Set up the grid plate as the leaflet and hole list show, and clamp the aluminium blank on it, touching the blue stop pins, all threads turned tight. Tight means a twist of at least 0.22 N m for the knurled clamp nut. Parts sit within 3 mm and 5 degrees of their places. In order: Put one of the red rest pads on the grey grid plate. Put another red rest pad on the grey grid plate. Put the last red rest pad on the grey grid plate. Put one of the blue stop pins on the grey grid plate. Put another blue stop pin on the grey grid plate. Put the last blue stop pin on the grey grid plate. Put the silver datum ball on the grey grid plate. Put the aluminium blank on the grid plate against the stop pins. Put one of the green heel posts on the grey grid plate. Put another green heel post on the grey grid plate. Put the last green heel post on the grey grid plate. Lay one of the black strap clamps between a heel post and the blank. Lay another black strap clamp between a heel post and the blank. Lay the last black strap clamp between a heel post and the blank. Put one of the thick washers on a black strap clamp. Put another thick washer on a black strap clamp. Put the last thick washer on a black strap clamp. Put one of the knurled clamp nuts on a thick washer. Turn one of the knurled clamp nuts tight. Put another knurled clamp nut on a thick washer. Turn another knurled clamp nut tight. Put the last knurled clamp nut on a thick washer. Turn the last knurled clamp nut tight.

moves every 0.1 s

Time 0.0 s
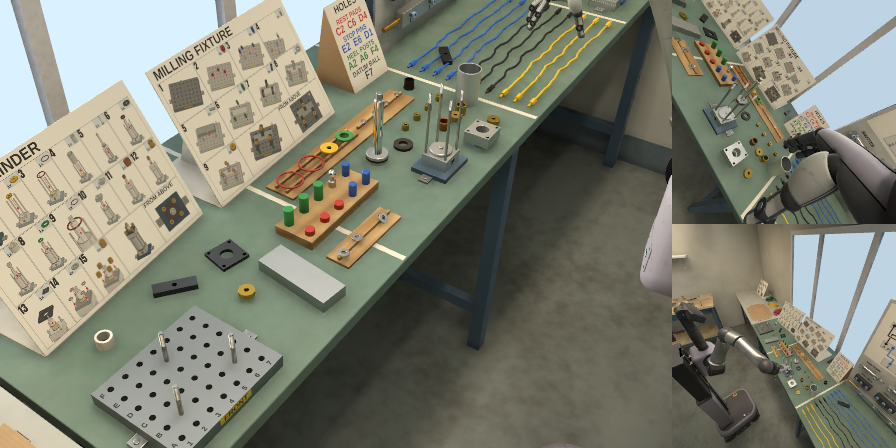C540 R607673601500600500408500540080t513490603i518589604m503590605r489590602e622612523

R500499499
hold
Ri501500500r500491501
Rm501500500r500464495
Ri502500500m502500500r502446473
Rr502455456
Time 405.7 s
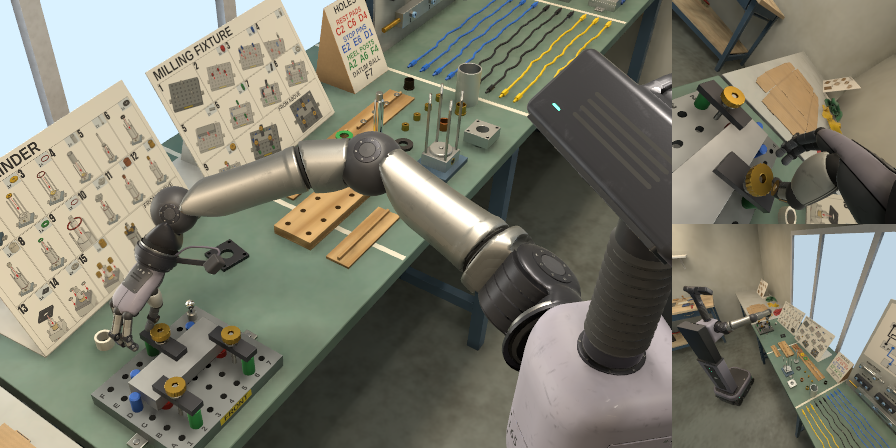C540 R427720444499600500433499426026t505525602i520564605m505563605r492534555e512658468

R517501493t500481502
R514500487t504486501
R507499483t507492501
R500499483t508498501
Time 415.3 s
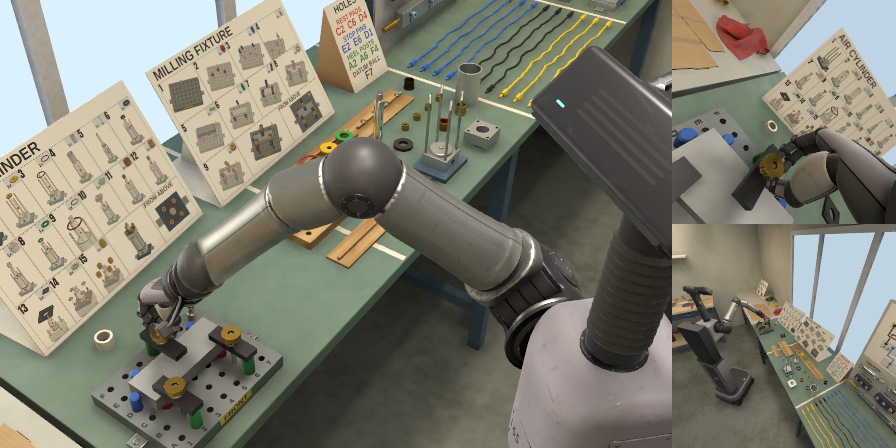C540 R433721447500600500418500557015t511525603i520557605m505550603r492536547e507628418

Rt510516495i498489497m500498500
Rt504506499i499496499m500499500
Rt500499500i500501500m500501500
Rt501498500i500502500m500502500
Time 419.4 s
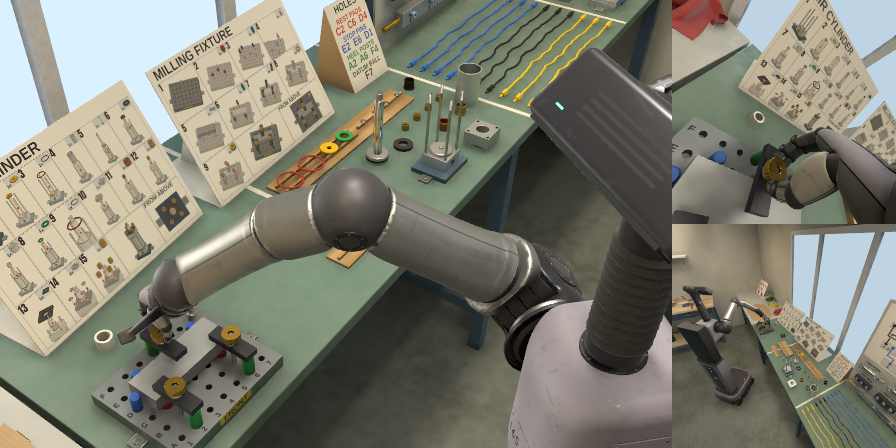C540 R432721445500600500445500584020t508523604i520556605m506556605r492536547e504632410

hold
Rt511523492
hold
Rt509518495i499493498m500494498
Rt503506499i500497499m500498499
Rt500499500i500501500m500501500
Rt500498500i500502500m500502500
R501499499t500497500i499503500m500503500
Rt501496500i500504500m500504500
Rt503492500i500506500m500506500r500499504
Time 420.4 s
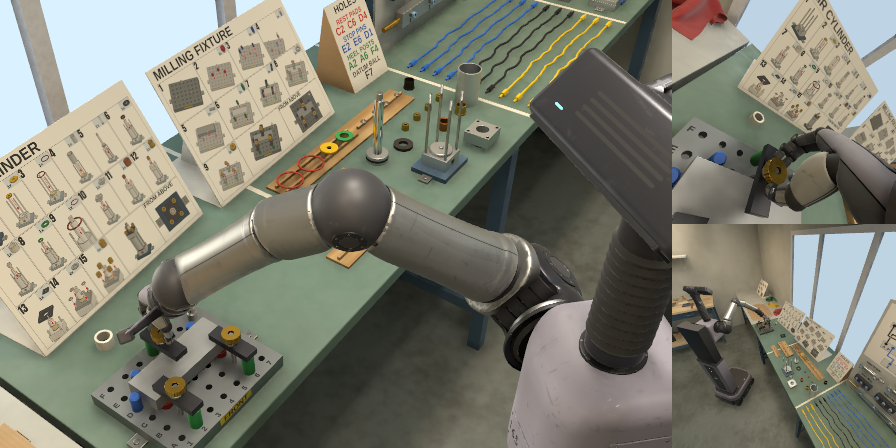C540 R432721445500600500445500584027t507519604i520559605m505559605r492536547e504632410

Rt504494500r500498505
Rm500504500r500498507
Rt503499500i500502500
Rm500501501r500500504
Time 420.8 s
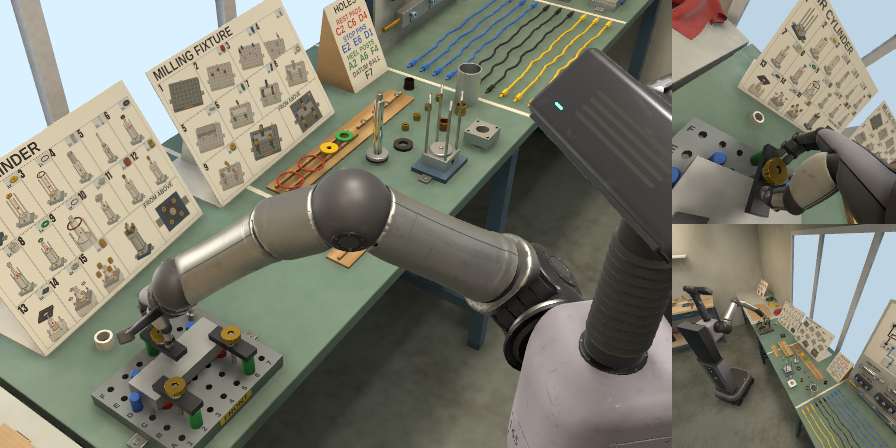C540 R432721445500600500445500584038t512514604i520564605m505564605r492534554e504632410

hold
hold
R501493499
R502486500t500496501i500505501m500505500
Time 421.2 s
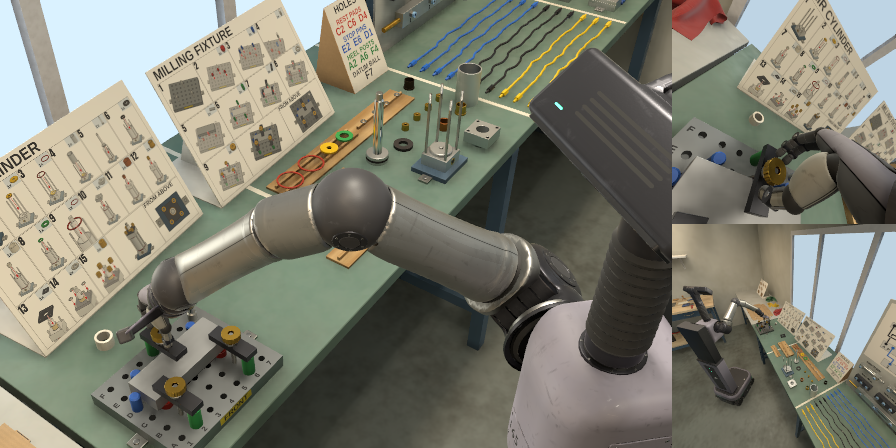C540 R432720445500600500445500584038t512513604i520565605m505565606r492534555e504632410

R506473500t500490501i500511501m500511500
R511461501t500490500i500510500
R519448502
R525442503e537463508
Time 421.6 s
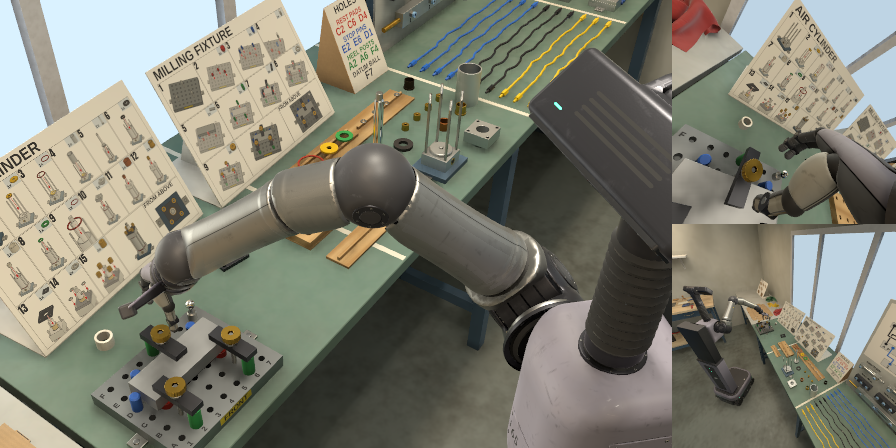C540 R436705446500600500445500584059t512503604i520575605m505575606r492534555e513621412

R525449503e536467508
R521461502e528476507
R513478501e517487504
R506490500
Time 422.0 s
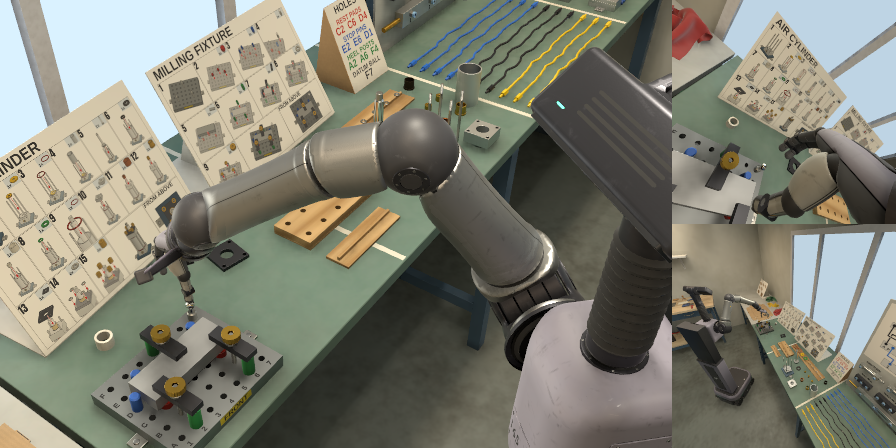C540 R442695447500600500445500584059t512503604i520575605m505575606r492534555e520616414

hold
hold
hold
hold
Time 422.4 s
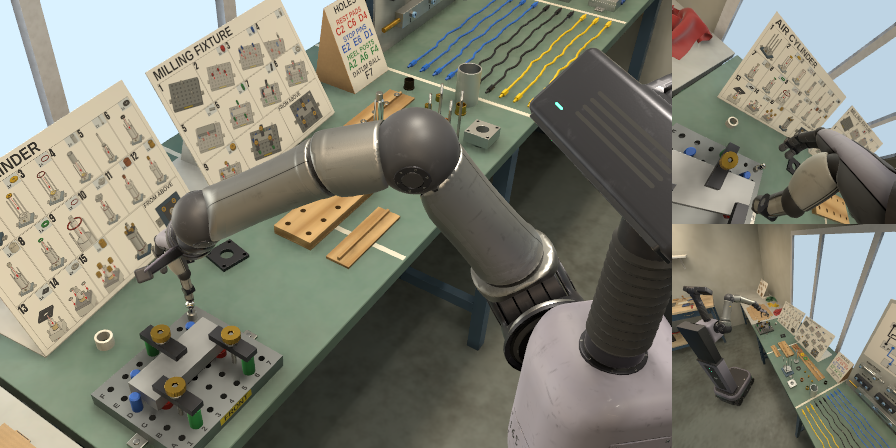C540 R442695447500600500445500584059t512503604i520575605m505575606r492534555e521615414

hold
hold
hold
hold
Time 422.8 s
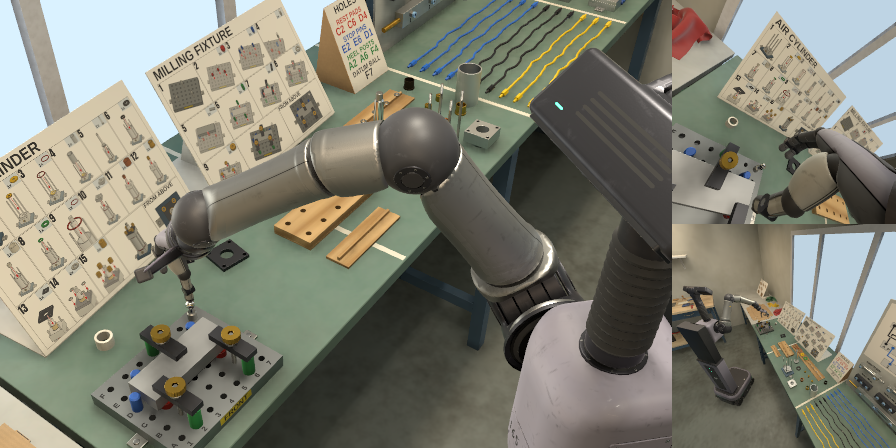C540 R442695447500600500445500584059t512503604i520575605m505575606r492534555e521615414

done
